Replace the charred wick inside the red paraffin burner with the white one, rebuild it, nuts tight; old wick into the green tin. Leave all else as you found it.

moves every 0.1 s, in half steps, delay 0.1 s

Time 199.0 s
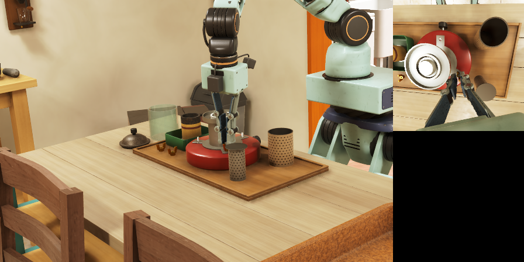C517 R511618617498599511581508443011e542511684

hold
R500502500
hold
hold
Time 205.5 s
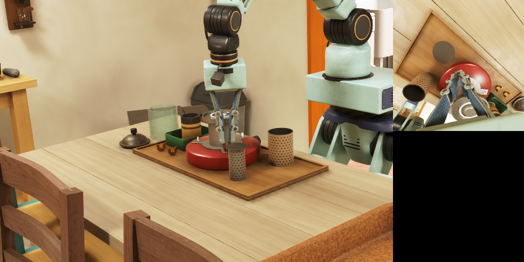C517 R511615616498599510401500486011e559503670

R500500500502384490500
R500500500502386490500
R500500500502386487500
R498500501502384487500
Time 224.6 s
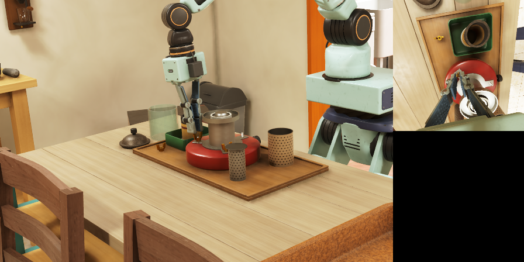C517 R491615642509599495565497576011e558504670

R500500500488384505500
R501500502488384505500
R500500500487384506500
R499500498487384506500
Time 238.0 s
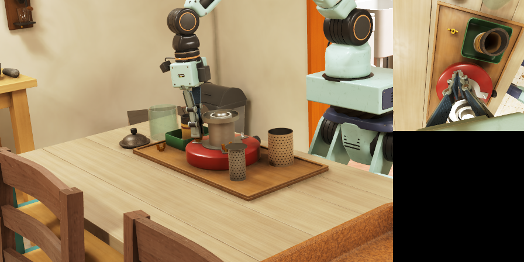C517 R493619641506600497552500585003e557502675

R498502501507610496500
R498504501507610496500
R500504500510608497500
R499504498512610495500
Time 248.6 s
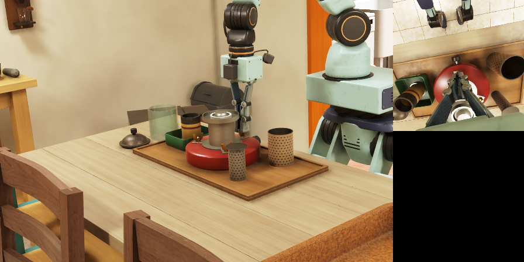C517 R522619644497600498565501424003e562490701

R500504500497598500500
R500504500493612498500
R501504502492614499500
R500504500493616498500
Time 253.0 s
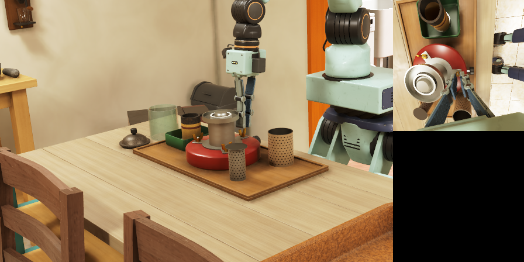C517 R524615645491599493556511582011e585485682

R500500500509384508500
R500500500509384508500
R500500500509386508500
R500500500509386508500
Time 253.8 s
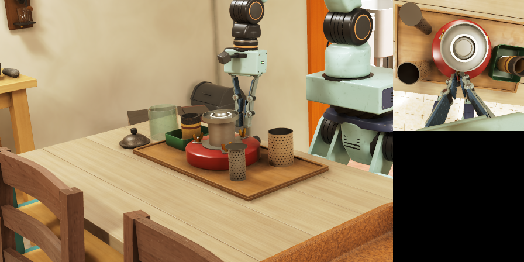C517 R524615645492599493409495540011e580485689

R500500500509384508500
R500500500509386508500
R500500500509386508500
R500500500509384508500
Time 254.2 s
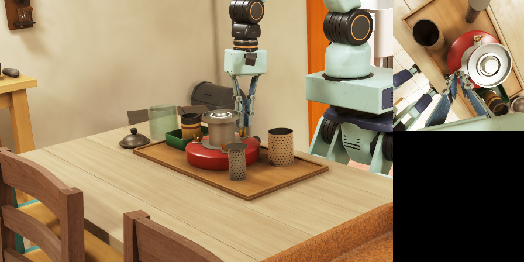C517 R524615645492600494411490456011e577485692

R500500500509384508500
R500500500509384508500
R500500500509384508500
R500500500509384508500
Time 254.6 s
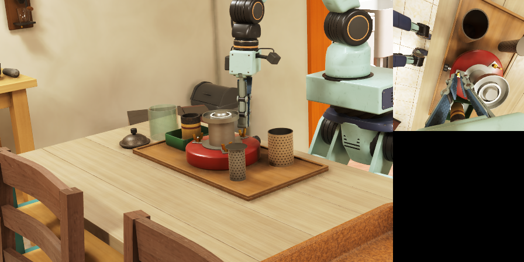C517 R524615645492600495478493403011e574485695

R497500500508384506500
R495500497510388505500
R493500495508408503500
R497502497506434500500e473510515
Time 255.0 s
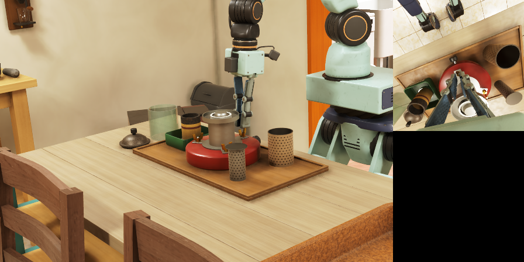C517 R523615645492600495558501419011e570486699

R499508498503466500500
R498514501e480510507
R500518500500504500500e481510506
R500514500500508500489e486508502
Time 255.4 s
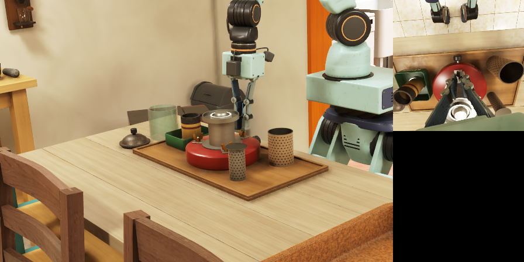C517 R522617645493600496575502433011e565488701

R502508499
hold
hold
hold
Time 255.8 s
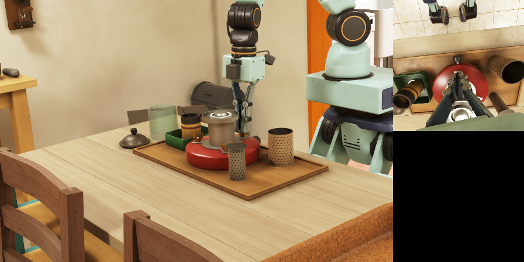C517 R522619645493600496573502431004e563490701

hold
hold
hold
R500500500499530498500
R500500500496562495500
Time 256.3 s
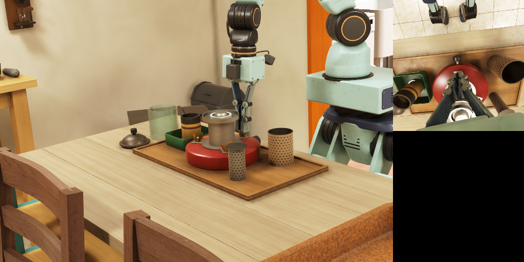C517 R522619645493600496571502429003e563490701

R500500500496586495500
R500500500495602494500
R500500500495608494500
R500500500495610494500
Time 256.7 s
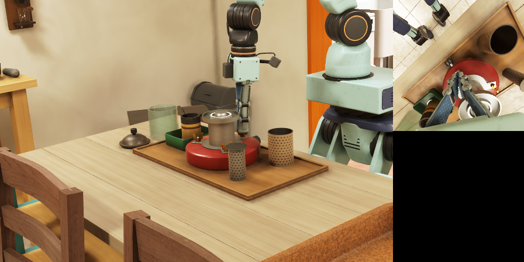C517 R522619645494600496511497401003e566489697

R500500500494612492500
R500500500492610494500
R500500500492610494500
R500500500493610495500
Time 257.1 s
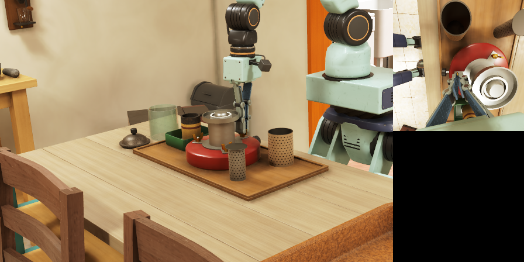C517 R522619645495600497433494426003e570488693

R500500500493610495500
R500500500493612495500
R500500500492612494500
R500500500492612497500
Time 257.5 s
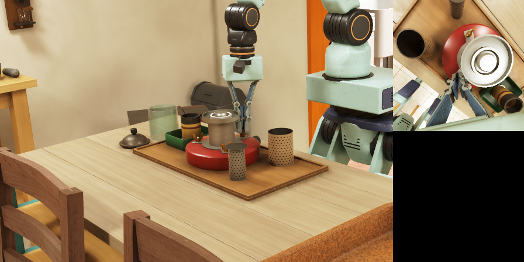C517 R522619645496600497400496500003e573487689

R500500500492610497500
R500500500493610495500
R499500498493610495500
R499500498493610495500
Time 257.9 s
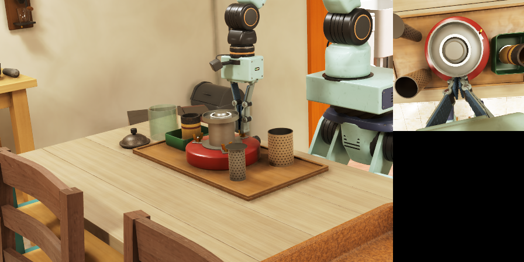C517 R522619645495600495433500574003e576487686

R499500498493612495500
R499500498493610495500
R499500498492610494500
R499500498492610494500
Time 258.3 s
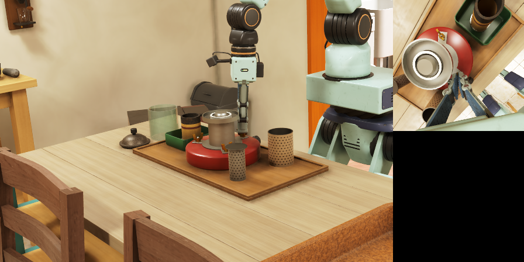C517 R522619645494600496510505599003e579487682

R499502498494612492500
R499502498492610494500
R499502498493610495500
R499502498493610495500
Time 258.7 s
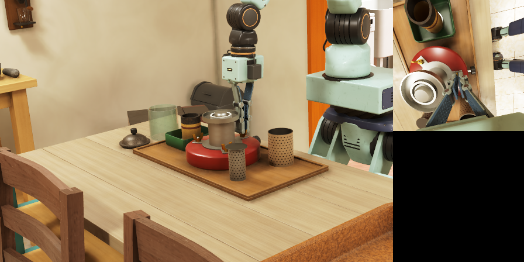C517 R522619645494600496580507559003e582488677

R499502498492612497500
R500502500492610497500
R500502500492610497500
R500502500492606497500
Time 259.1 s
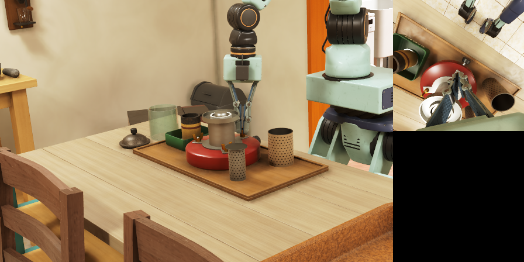C517 R522619645494600496598505479003e586489672

R500502500493588498500
R500502500496564498510
R500502500499534498505
hold
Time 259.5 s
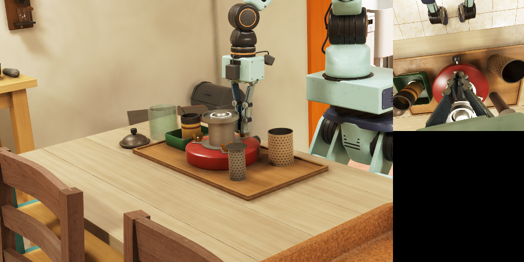C517 R522619645494600496570501428011e589490668

hold
R500498500
R500488500
R501478502500492503500
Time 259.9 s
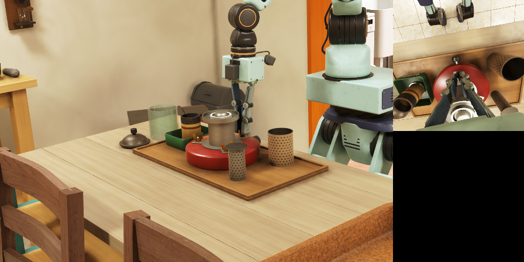C517 R522619645494600496569501427011e589490668

R504482505502452506500
R505492503504408507500
R504498502505388509500
R503498503506384510500
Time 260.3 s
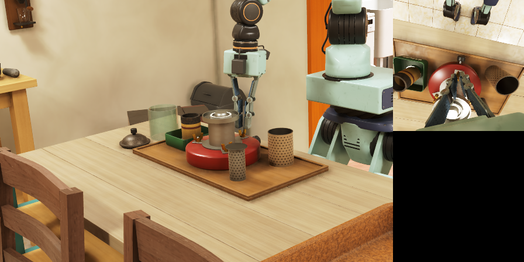C517 R523616645492600495594506466011e590487673

R501498502508384509500
R500500500509384508500
R500500500509386508500
R500500500509386508500
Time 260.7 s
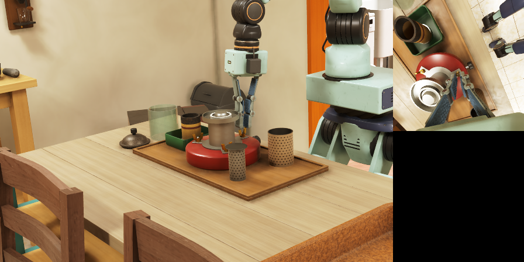C517 R523615645491599493585511551011e587486680

R500500500509384508500
R500500500509384508500
R500500500509386508500
R500500500509384508500
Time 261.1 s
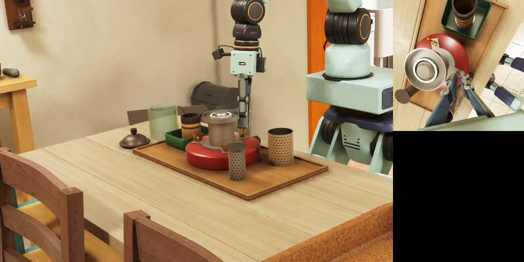C517 R523615645491599493515508599011e584485684

R500500500509386508500
R500500500509384508500
R500500500509384508500
R500500500509384508500
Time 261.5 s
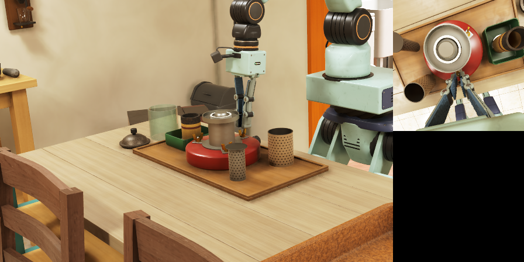C517 R523615645492599493434500575011e581485687

R500500500509384508500
R500500500509386508500
R500500500509386508500
R500500500509384508500
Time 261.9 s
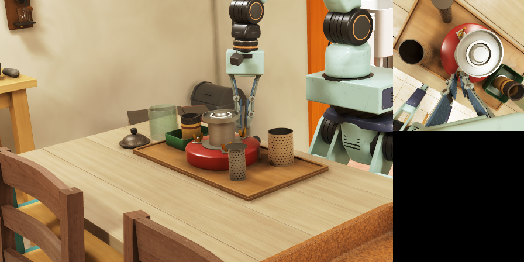C517 R524615645492600494400492498011e578485690

R500500500509384508500
R500500500509386508500
R500500500509384508500
R500500500509386508500
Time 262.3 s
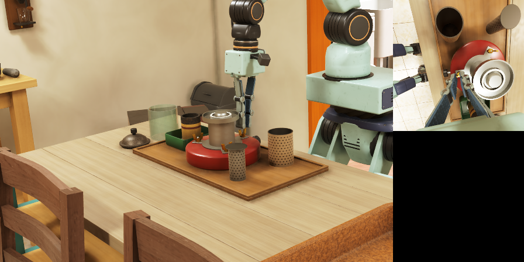C517 R524615645492600494439491421011e575485693

R500500500509386508500
R500500500509384508500
R497500500508384506500
R495500497510388505500e481506511
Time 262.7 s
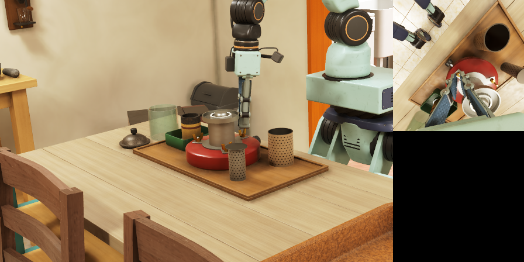C517 R523615645492600495521497402011e573486697

R493500495508408503500
R497502497507434502500e473510515
R500508500503464500500
R499514498e481510508
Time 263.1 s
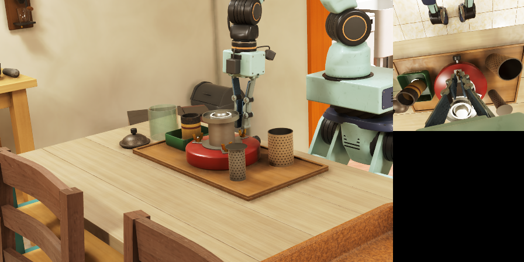C517 R522616645493600496573503432011e568487700

R500516500500504500500e483510504
R498514501500508500489e486508502
R500508500
R502504499500502500500
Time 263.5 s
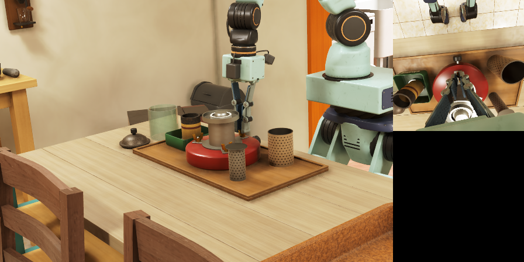C517 R522619645493600496573502432006e564489701

R500500500
hold
hold
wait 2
R500500500499530498500
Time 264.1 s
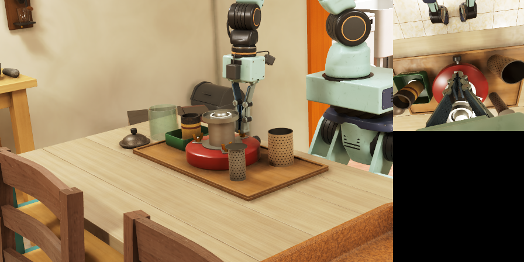C517 R522619645493600496573502431003e564489701

R500500500496562495500
R500500500495586494500
R500500500495602494500
R500500500495608494500
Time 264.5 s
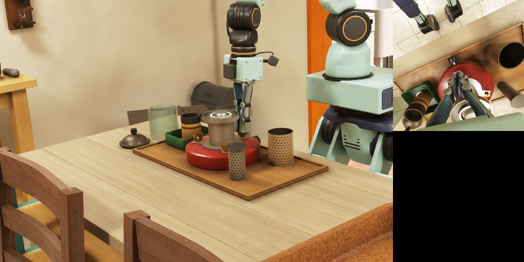C517 R522619645494600496540499408003e566489698

R500500500495610494500
R500500500494612492500
R500500500494612492500
R500500500492610494500
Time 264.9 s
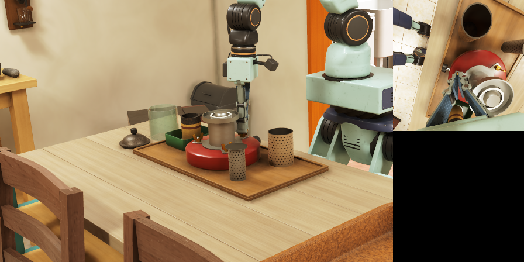C517 R522619645494600497459495409003e569488694

R500500500493610495500
R500500500493612495500
R500502500492612494500
R500502500490612495500
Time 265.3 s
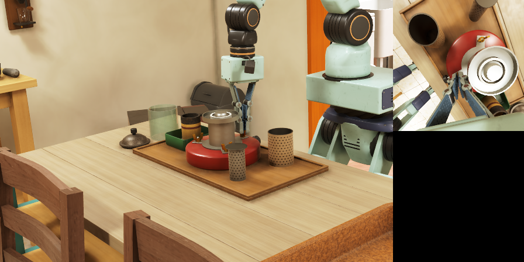C517 R522619645495600497405494469003e572487689

R500502500493610495500
R500502500493610495500
R500502500493610495500
R500502500493610495500
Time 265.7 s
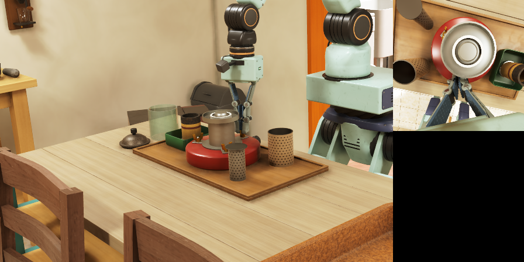C517 R522619645495600496414498551003e575487686

R500502500493610495500
R499502498493610495500
R499502498495610494500
R499502498495612494500
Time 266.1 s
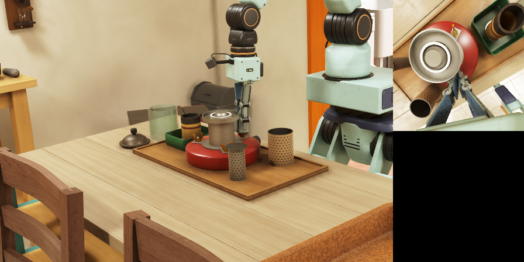C517 R522619645494600495480504598003e578487683

R499502498492610494500
R499502498492610494500
R499502498492612494500
R499502498493610495500
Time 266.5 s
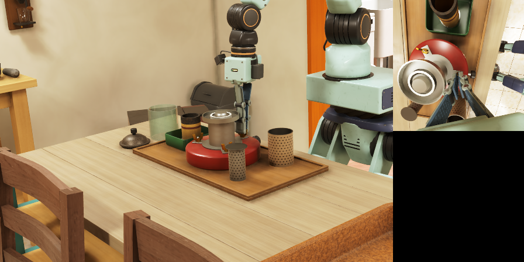C517 R522619645494600496560507580003e582488678

R499502498492610497500
R500502500492610497500
R500502500493612495500
R500502500493610495500
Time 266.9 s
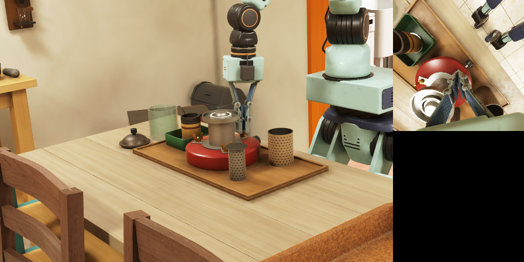C517 R522619645494600496599507509003e585489673

R500502500493612495500
R500502500493612495500
R500502500495606497500
R500502500496578498500
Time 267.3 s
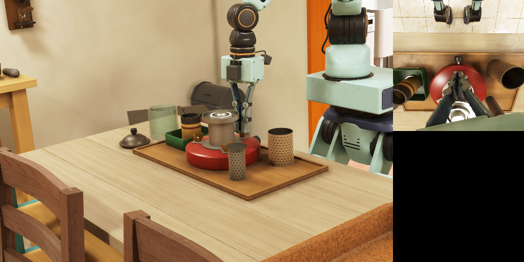C517 R522619645495600497573501432003e589491667

R500502500497548500500e518512474
R500502500499522498500
R500502500500508500500
hold
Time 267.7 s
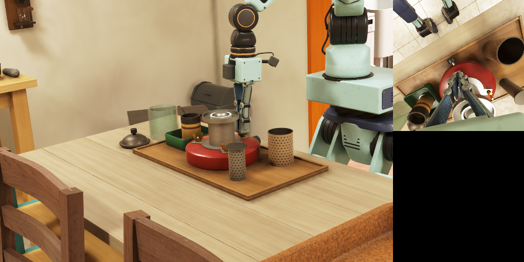C517 R522619645494600497541499409003e592493663

hold
R500502500500500500510
R500502500500500500505
hold
